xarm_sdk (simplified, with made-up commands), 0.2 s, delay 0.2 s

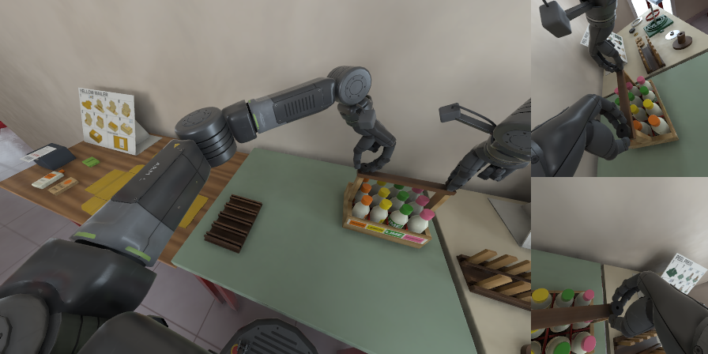R 544 -290 198, 0 0 -100, 85 -53 0, 21, tips 15 27 124, 24 64 125, 6 64 125, -10 42 58, -22 41 53. L 542 -89 199, -1 0 -100, -28 96 1, 21, tips 15 -28 124, 24 -65 125, 6 -63 125, -10 -42 58, -21 -41 53. Base. Camera 103 29 514, 67 27 -69, 35 -94 -2
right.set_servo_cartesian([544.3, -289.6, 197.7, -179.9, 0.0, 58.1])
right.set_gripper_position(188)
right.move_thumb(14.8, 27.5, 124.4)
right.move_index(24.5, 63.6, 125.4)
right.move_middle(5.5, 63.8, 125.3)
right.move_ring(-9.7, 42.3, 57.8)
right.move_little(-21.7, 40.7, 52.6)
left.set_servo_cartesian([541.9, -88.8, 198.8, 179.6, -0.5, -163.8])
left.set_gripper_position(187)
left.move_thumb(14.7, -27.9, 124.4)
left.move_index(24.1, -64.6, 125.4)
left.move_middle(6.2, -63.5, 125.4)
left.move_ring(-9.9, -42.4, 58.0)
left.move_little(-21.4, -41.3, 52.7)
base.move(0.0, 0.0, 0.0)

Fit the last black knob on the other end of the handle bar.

right.set_servo_cartesian([544.7, -290.5, 198.0, -180.0, 0.2, 37.3])
right.set_gripper_position(170)
right.move_thumb(15.8, 28.1, 124.5)
right.move_index(24.4, 63.3, 125.3)
right.move_middle(5.5, 63.5, 125.3)
right.move_ring(-9.7, 42.3, 58.8)
right.move_little(-21.4, 40.7, 52.7)
left.set_servo_cartesian([541.5, -89.8, 198.2, 179.8, -0.3, -184.7])
left.set_gripper_position(163)
left.move_thumb(14.6, -28.7, 124.5)
left.move_index(24.1, -64.0, 125.0)
left.move_middle(6.2, -63.3, 125.4)
left.move_little(-21.5, -40.4, 53.5)
base.move(-0.1, 0.0, 0.0)
